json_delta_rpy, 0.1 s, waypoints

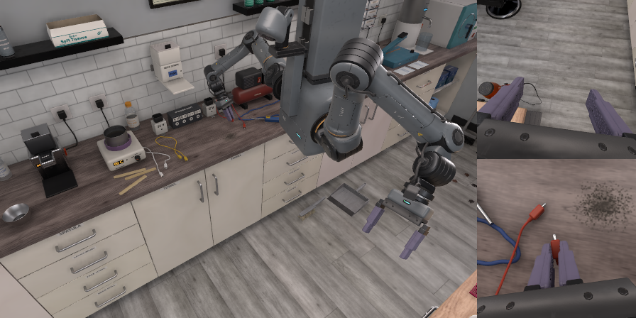R 171 -576 50, -26 39 -89, 82 57 1, 13. L 121 582 387, 62 27 -74, 26 -96 -14, 94. Base. Camera 601 893 1047, -23 -72 -65, -95 32 -2

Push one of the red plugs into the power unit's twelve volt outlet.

{"right": {"position": {"x": 15.9, "y": 5.9, "z": 0.7}, "rotation": {"roll": -1.8, "pitch": -1.0, "yaw": 24.3}, "grip": 0.00}, "left": {"position": {"x": -0.1, "y": 0.1, "z": -0.4}}, "base": {"forward": -0.7, "left": 0.4, "turn_left": 0.0}}
